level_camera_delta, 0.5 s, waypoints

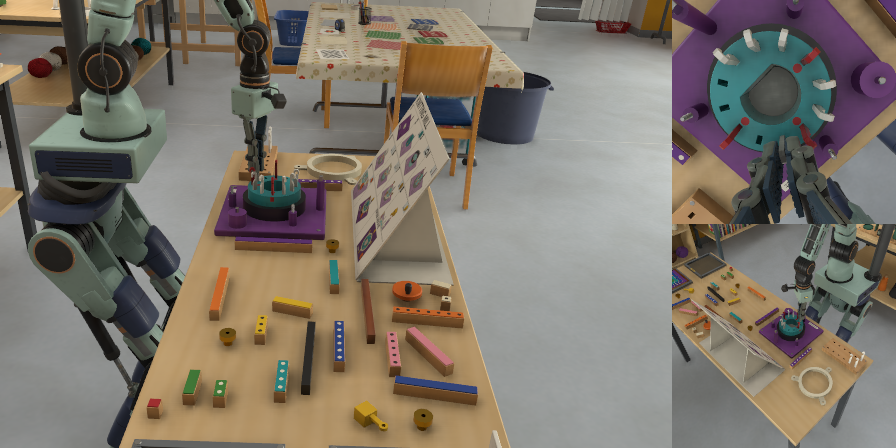R -158 571 1390, 0 100 0, -50 0 -87, 6. Base. Camera 686, 2 46 89, 100 -4 0

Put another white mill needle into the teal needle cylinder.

R500490500500500500504 B500500500
